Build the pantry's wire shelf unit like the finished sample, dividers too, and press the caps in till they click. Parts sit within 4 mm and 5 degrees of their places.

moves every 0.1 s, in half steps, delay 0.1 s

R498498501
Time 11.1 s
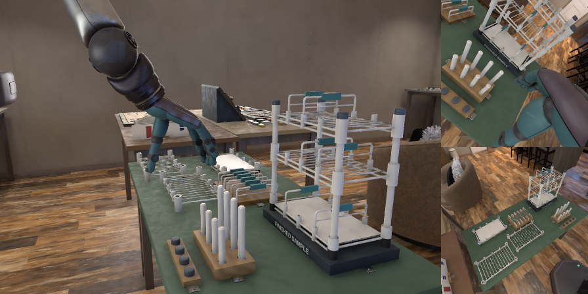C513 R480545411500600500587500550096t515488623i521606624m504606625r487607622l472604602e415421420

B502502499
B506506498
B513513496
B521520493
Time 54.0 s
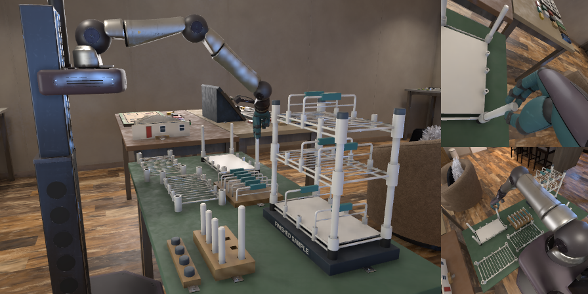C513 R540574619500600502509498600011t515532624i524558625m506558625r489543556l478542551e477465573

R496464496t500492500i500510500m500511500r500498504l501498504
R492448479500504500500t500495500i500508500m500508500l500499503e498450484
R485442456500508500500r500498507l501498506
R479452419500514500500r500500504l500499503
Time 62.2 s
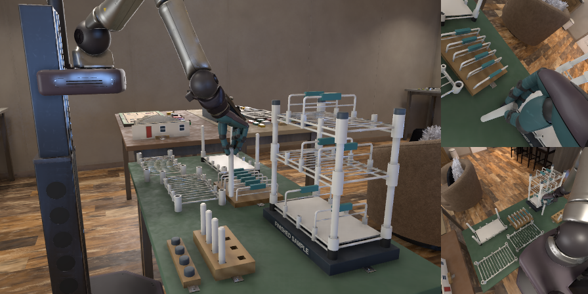C513 R508562509500600500573500568008t515533624i524556626m506556625r490543556l478542551e456432508

R490492648500462500500
R488492648500462500500
R488492648502464500500
R488490646502464500500
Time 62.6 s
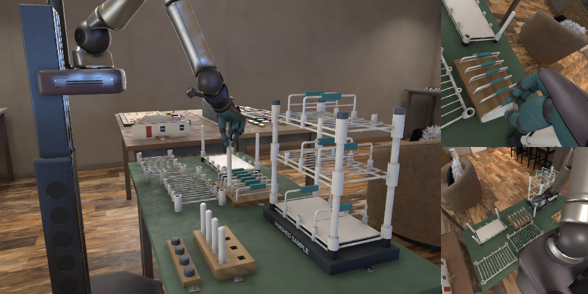C513 R507562532500600499558500582008t515533624i524556626m506556625r490543556l478542551e459430517

R490492646502466500500e523494565
R490492646500466500500e521496567
R488492646500466500500e521498571
R488492648500468500500e520498577
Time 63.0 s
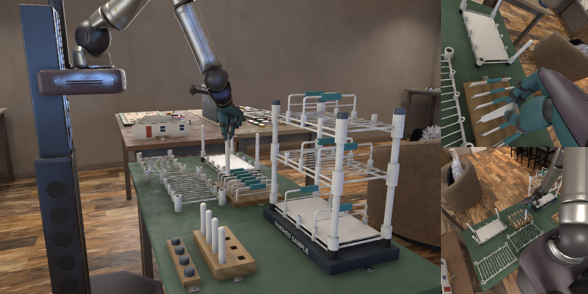C513 R506561555500600500541500591008t515533624i524556626m506556625r490543556l478542551e463428527

R488492646500468500500e519500583
R490492648500470500500e519504585
R490492646500472500500
R491494642500474500500
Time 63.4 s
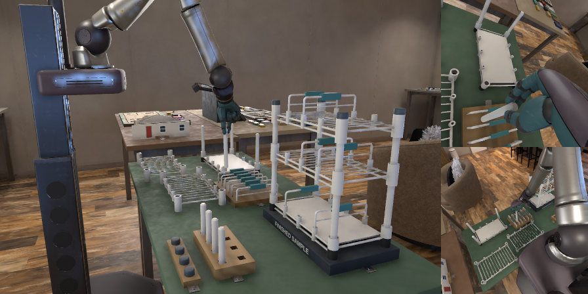C513 R504560579500600500524500597008t515533624i524556626m506556625r490543556l478542551e466428540

R490502630502478500500
R490512610502480498500
R494524578502486498500
R495530546500490498500
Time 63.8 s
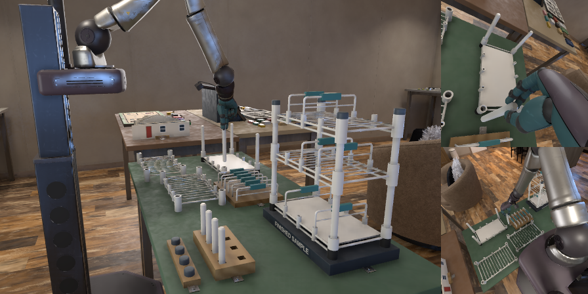C513 R503560600500600500511500599008t515533624i524556626m506556625r490543556l478542551e468430553

R498524522
R497514508
hold
hold
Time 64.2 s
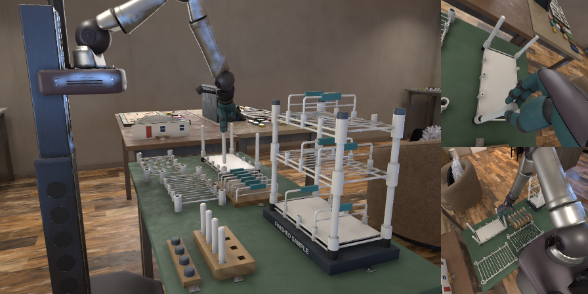C513 R503564606500600500507500600008t515533624i524556626m506556625r490543556l478542551e470434557

hold
Rt500511497m500495498
hold
R498498496
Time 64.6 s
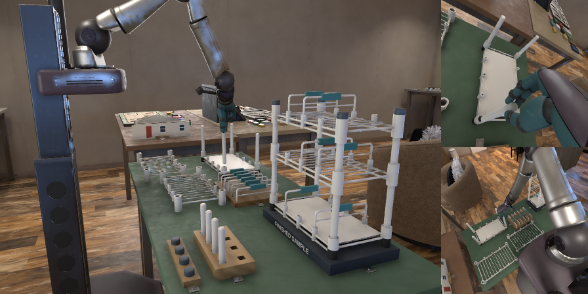C513 R503564606501600500507500600008t515533624i524556626m506556625r490543556l478542551e470434557

R499498494
hold
hold
hold
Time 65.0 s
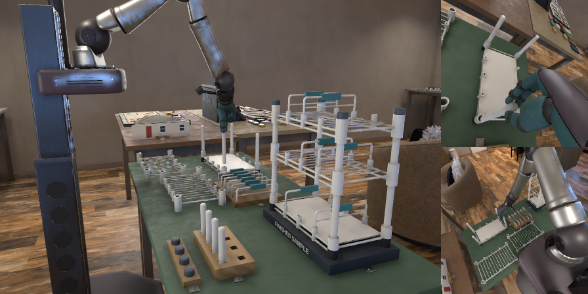C513 R503564606501600500507500600008t514533624i524556626m506556625r490543556l478542551e470434557

hold
R498506500502500502500e507512491
R498514500506500503500e512522485
R500520498e514528485
R498524498e513528491
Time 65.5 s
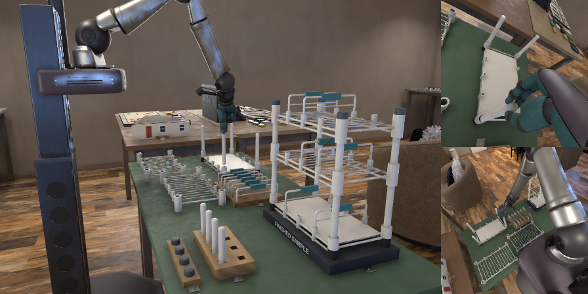C513 R503565606500600501507499600008t514533624i524556626m506556625r490543556l478542551e471435556

R498526500e513528495
R498528500e512528497
R498530500e512530497
R498530498e510526497
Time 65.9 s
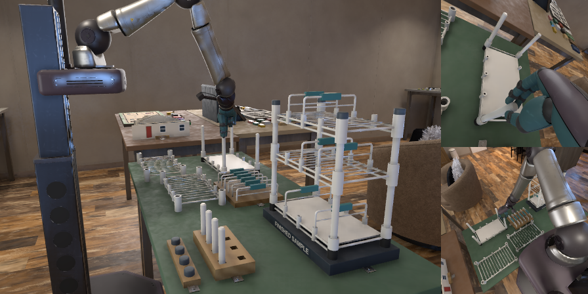C513 R503570606499600502507498600008t514533624i524556626m506556625r490543556l478542551e473439554

R498526498e510526499
R498520498e508520499
Re504512500
hold
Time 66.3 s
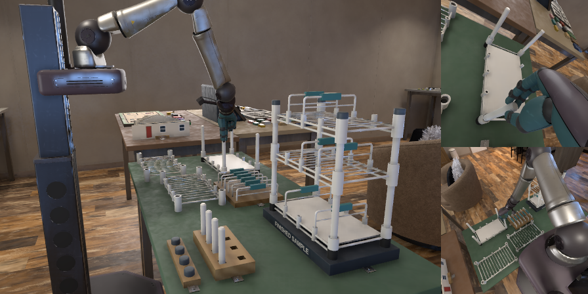C513 R503574606499600502507498600008t514533624i524556626m506556625r490543556l478542551e474443554

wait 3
R498500498t501506499i499497499m500497499
R498498498t501500500i500499500m500499500
R498496498t500498500i500502500m500502500
R498492498t500496500i500504500m500505500
R498480500t500492500i501512500m500512500r500499502l500499501
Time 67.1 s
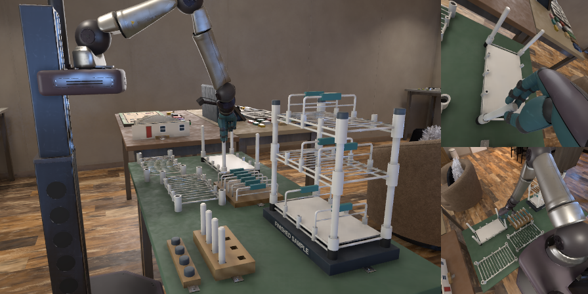C513 R503574606499600502507498600011t515531625i524557626m506556626r490543556l478542551e474444554

R498466496i500510500r500497503l501497503
R508450483500494500500t500498500i500506500m500505500r500498506l500499504
R520444462500490500500i499500500r500499504l501499503
R539460434498480500500t500502500l500501504e492482495
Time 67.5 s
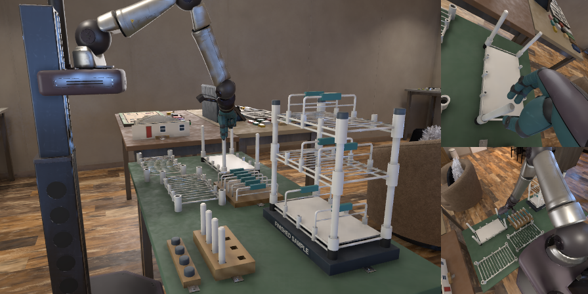C513 R503570605500600502506498600028t515525625i524568626m506567626r490540559l478539554e473440554

R554490409498474500500r500500502
R556538405498466500500l500500503
R547582417498462500500r500500502
R532616441498462500500r500500502
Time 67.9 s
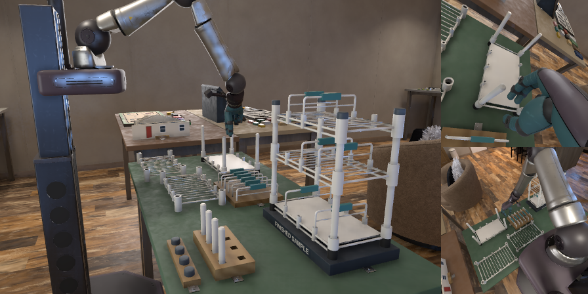C513 R511567594500600502494498600026t515526625i523567626m506567626r490540563l478540558e473440553

R518632464498464498500r500500502l501500501e536642502
R508630481498468498500r500500502e525636509
R501616490498476498500l501499501e515620508
R501592494498484498500e511596511
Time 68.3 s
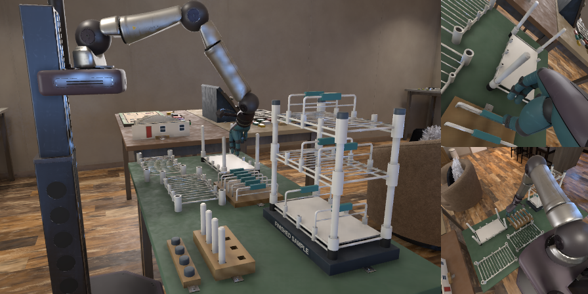C513 R515586586499600501474499597026t515526625i523567626m506567626r490540565l479540559e479461553

R498566498
R498538498
R498518500
hold
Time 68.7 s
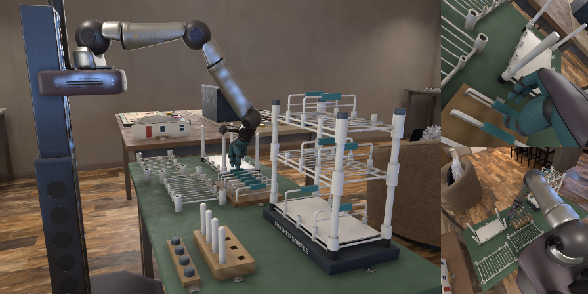C513 R515599585500600500467500594026t515526625i523567626m506567626r490540566l479539560e480473554

R500500500
hold
hold
hold
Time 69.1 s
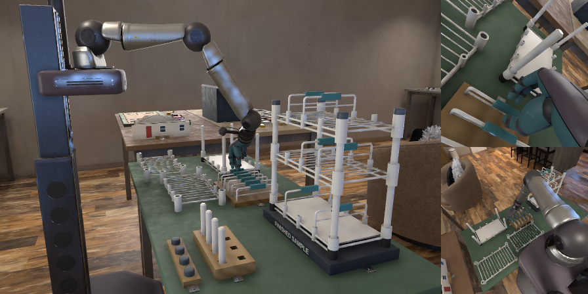C513 R515600585500600500467500594026t515526625i523567626m506567626r490540566l479539560e480474555

hold
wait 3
R500506498t500507500i501494500m500494500
R504512496
R504516496t500507499i500493499m500494499
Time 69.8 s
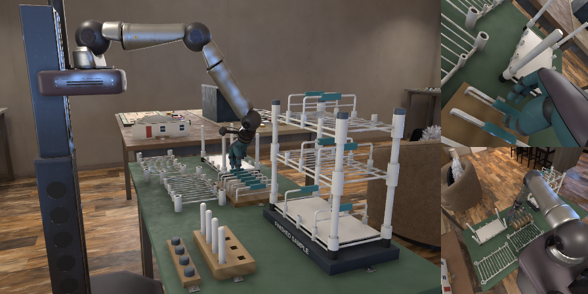C513 R516600585500600500467500594023t515528625i524565626m506565626r490540566l479539560e480474555

R502514498t500506499i500493499m500494499
R498510500t500505500i500494500m500495500
Rt500499500i499500500m500498500
Rt501504498i499499499m500500499l500500499
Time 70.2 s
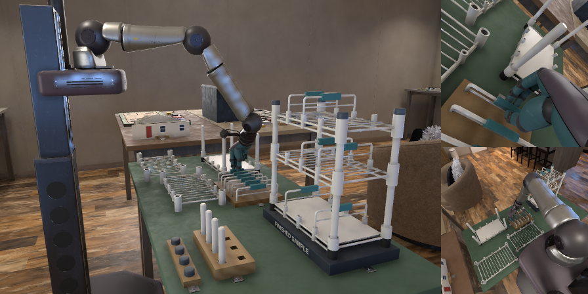C513 R516602585500600500467500594009t515534625i524558626m506558625r490540566l479539560e480477555

Rt501510496i499497498m500498498r500500497l500500498
R498496498l501500497
R498490498t501508498i499496499m500497499r500500497
R500480498i499495499r500500497l501500497
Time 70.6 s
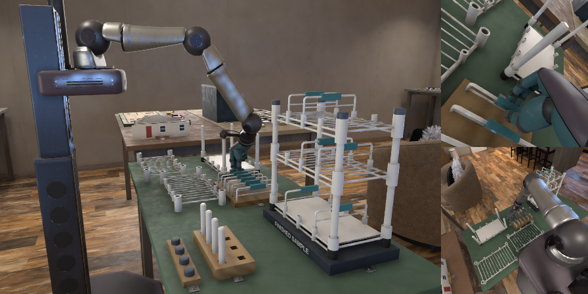C513 R516602585500600500467500594009t515535624i524558625m506559625r490540564l479539558e480478555

R500470498
R500462500r500500497l500500498
R498460500r499500497l500500498e500466496
R498464500
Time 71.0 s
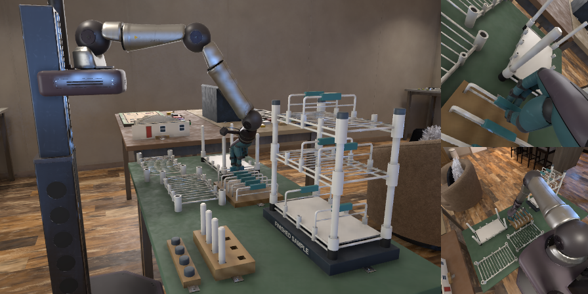C513 R516599585500600500467500594009t515535624i524558626m506559625r491540560l480539555e480474555

R498472498r500501498l500501498
hold
hold
Rr499501499l500501499
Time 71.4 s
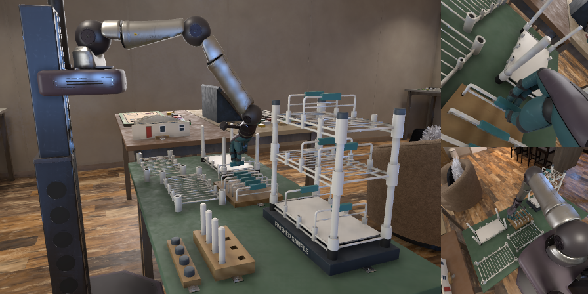C513 R516594585500600500467500594009t515535624i524558626m506559625r490540558l479540553e480469554

hold
R498498500
Rt501507498r500501499l500501499
hold
hold
R498498502
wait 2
Rr500501500l501500501
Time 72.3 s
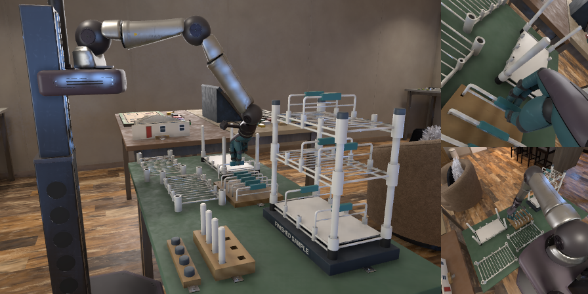C513 R516594585500600500467500594009t515535624i524558626m506559625r490542556l478542551e480469554

hold
hold
Rl501499501
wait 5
R498482500
R498464500
R498436502
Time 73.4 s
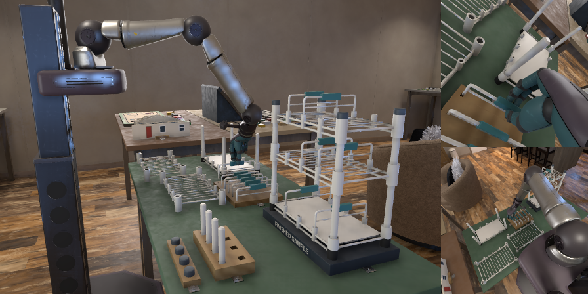C513 R516594585500600500467500594009t515535624i524558626m506559625r490543556l479541552e480469554

R497412506e489422505
R495386513e483402504
R493370525e477392512
R489366545e469390525
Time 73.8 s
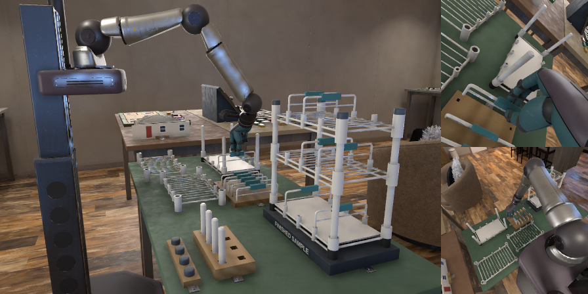C513 R516582586501600500467500594009t515535624i524558626m506559625r490543556l479541552e478458555

R487372567e466400539
R480400594e468426553
R475434616e473452563
R474476634498498502500e484488571
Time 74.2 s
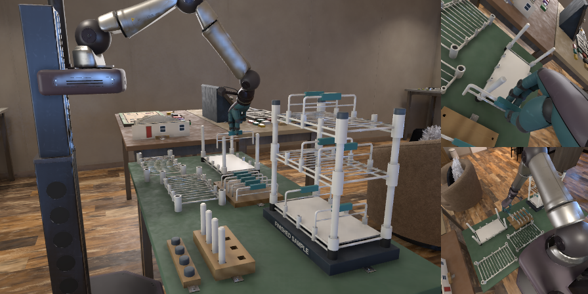C513 R515562595501600500467500594009t515535624i524558626m506559625r490543556l479541552e473441559

R473508640
R473530642
R471542640
R471546640
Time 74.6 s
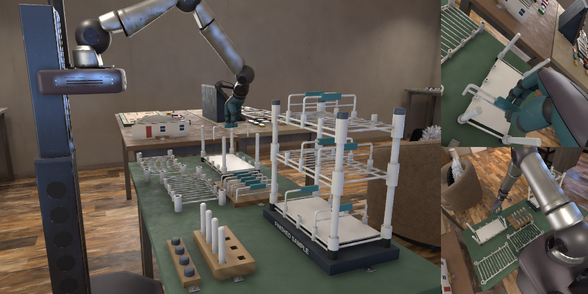C513 R511561616500600499466501594009t515535624i524558626m506559625r490543556l479541552e471441571

R473548640e493564582
R473550638e490568577
R473554636
R474562632
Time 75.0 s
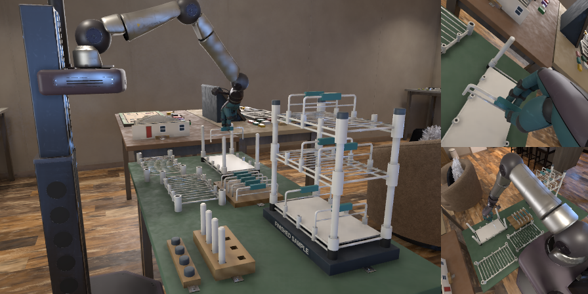C513 R507568639499600498466501594009t515535624i524558626m506559625r490543556l479541552e470450584

R475570624
R477576604
R481578580
R489570549
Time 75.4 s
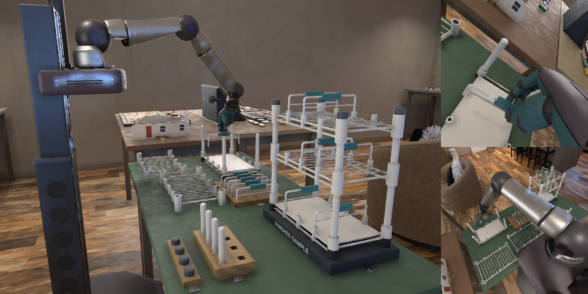C513 R503579659499600498466501594009t515535624i524558626m506559625r490543556l479541552e467464597

R493558525
R497536510
hold
hold
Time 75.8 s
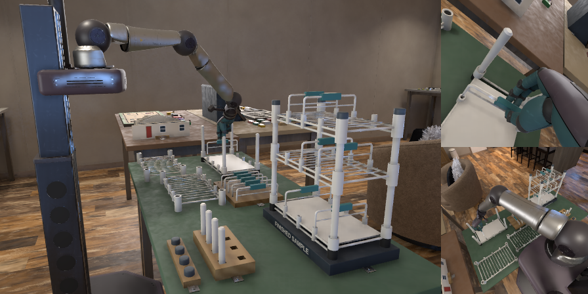C513 R502590666500600498466501594009t515535624i524558626m506559625r490543556l479541552e464477602

hold
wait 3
R498496496
R499496494
hold
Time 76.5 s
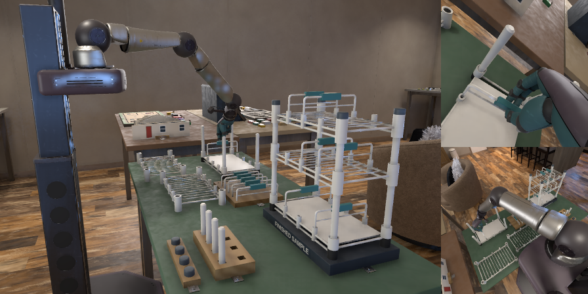C513 R502590666500600499466501594009t515535624i524558626m506559625r490543556l479541552e464478602

hold
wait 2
R498502498t501504499i500497499m500498499
R498506496
R498510496e503516494
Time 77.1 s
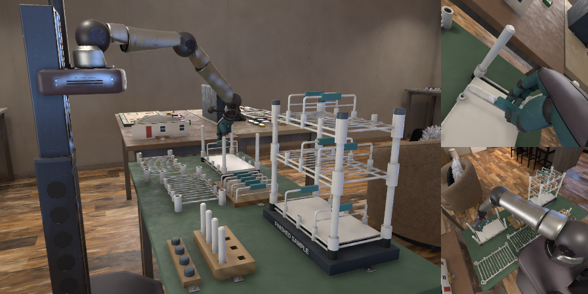C513 R502590666500600499466501594009t515535624i524558626m507559625r490543556l479541552e465477601

R498514496
R500516498
R500518498t500503499i499498499m500499499
R500516498
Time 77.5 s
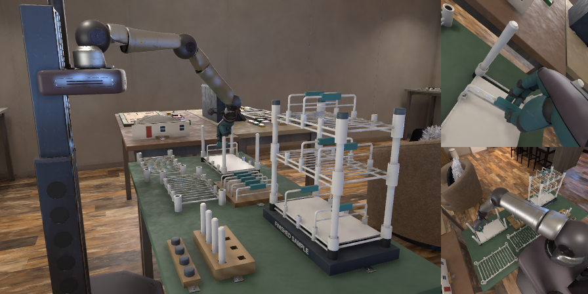C513 R502593665500600499466501594009t515535624i524558626m507559625r490543556l479541552e465480601

R498516498
R498510498
R498506498
Rt500502500i500499500
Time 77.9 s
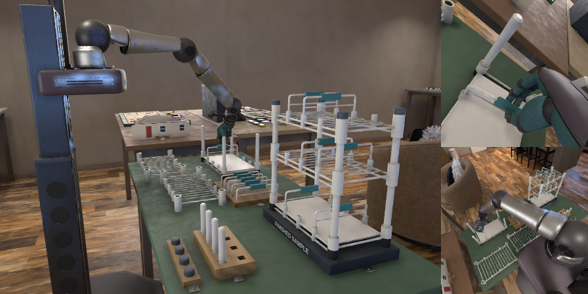C513 R502596666500600499466501594010t515534624i524558625m507559625r490543556l479541552e464483601

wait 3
Rt500499500i500501500m500501500
Rt501499500
hold
Ri500501500m500501500
Rt500499500
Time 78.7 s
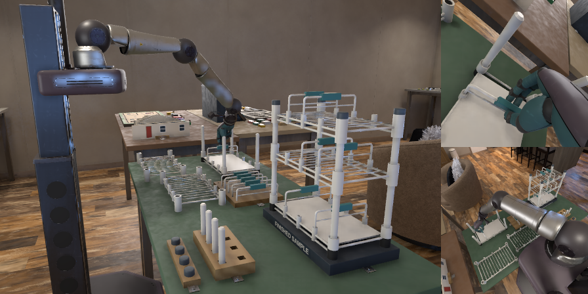C513 R502596666500600499466501594013t515533625i524560626m507560625r490543556l479541552e464484601

hold
Ri500501500m500501500
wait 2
Ri500501500m500501500
Rt500495500i500506500m500506501r500497510l500499504
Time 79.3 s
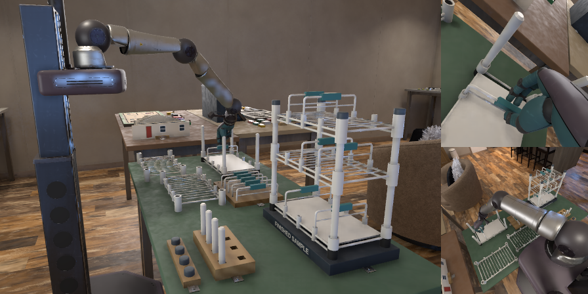C513 R502596666500600499466501594014t515532625i524561626m507561625r490543556l479541552e464484601

hold
Rl500499503
Rr500500502l500500502
Rl500500502
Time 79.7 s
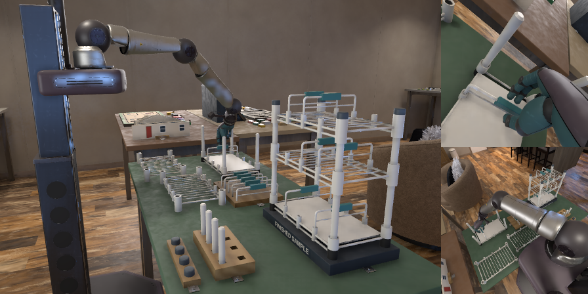C513 R502596666500600499466501594025t515527625i524567626m507567626r490540566l479539556e464484601

hold
Rl500500502
hold
hold
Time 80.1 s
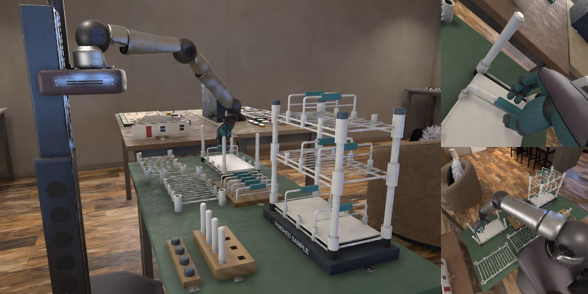C513 R502596666500600499466501594025t515527625i524567626m507567626r490540566l478540559e464484601

hold
hold
hold
hold
hold
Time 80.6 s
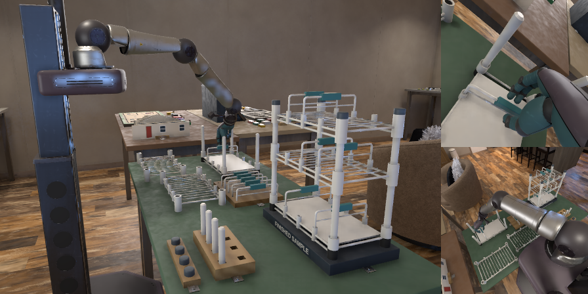C513 R502596666500600499466501594025t515527625i524567626m507567626r490540566l478540559e464484601

R498496498
R498494498
R498490498
R498478498
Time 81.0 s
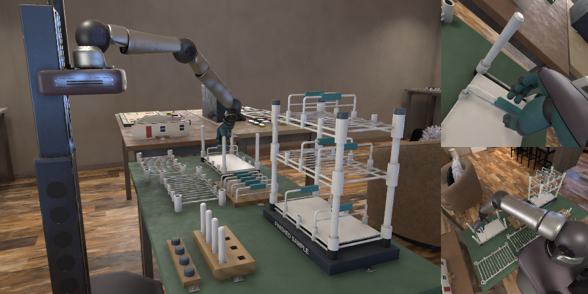C513 R502596666500600499466501594025t515527625i524567626m507567626r490540566l478540559e464483601

R499464494
R504448478
R513442455
R525454420e529440455
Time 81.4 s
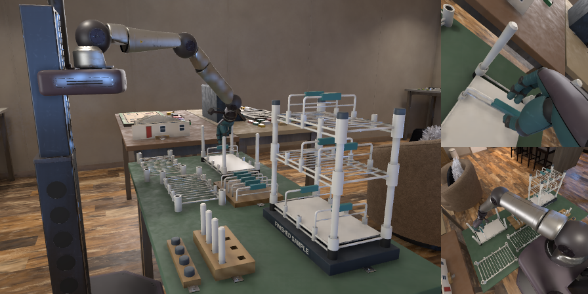C513 R502590664500600499466501594025t515527625i524567626m507567626r490540566l478540559e465478601

R532472391e539456436
R538492367
R539502359
R540506355
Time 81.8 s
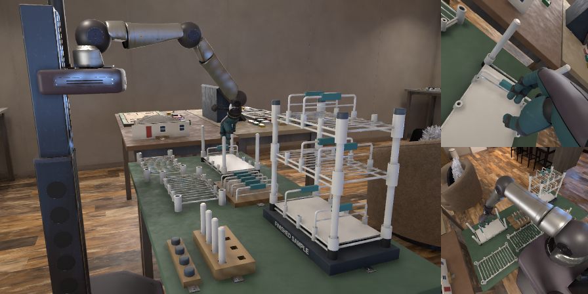C513 R507586648500600499466501594025t515527625i524567626m507567626r490540566l478540559e470469592

R536506355e531490415
R534506353
R530506350
R526508352
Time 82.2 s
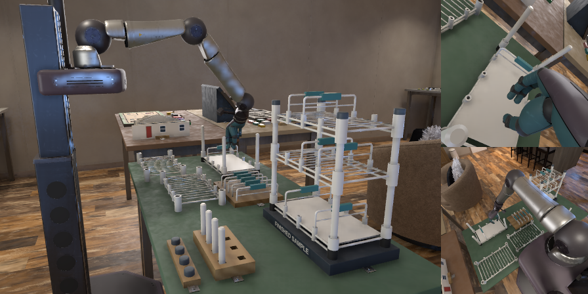C513 R513587625500600499466501594025t515527625i524567626m507567626r490540566l478540559e475467579

R522508352
R518508351502502500500e515502415
R514508351e514506411
R512512350e508508410
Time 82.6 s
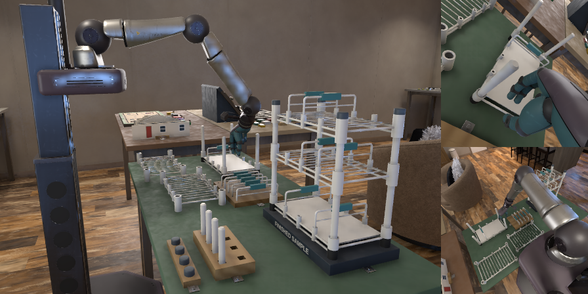C513 R517589602500600500467500594025t515527625i524567626m507567626r490540566l478540559e478466566

R509518356e506520422
R507534380e505538438
R506550410e503554456
R502558448e501564474
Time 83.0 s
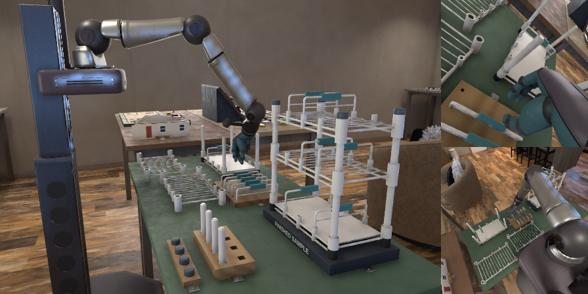C513 R519592580500600500467500594025t515527625i524567626m507567626r490540566l478540559e480469553

R499552476
R499534492
hold
hold
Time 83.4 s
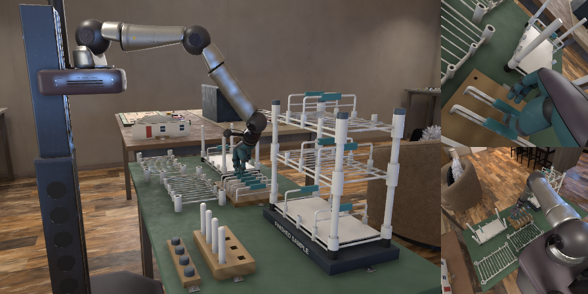C513 R519600576500600500467500594025t515527625i524567626m507567626r490540566l478540559e480477550

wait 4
R498498502
hold
hold
R498504500t500506500i500494500m500494500
